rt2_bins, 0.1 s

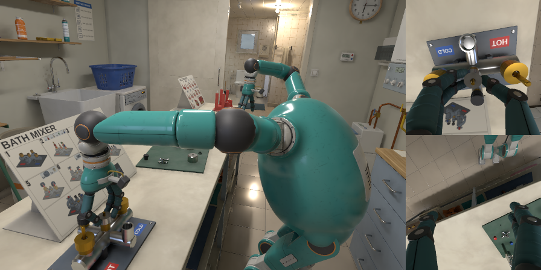R 345 -239 201, 0 -1 -100, 4 100 -1, 126, tips 0 -75 146, 12 74 147, -12 74 147. L 325 660 97, 1 -3 -100, -14 99 -3, 22, tips 0 21 145, 12 -18 146, -12 -18 146. Base. Camera -151 974 501, 50 -80 -33, -84 -54 5

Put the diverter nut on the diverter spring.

0 128 128 128 128 128 128 0 128 128 128 128 128 128 128 128 128 128 128 128 128 128 85 241 128 128 128 128 128 128 128 128 128 128 128 128
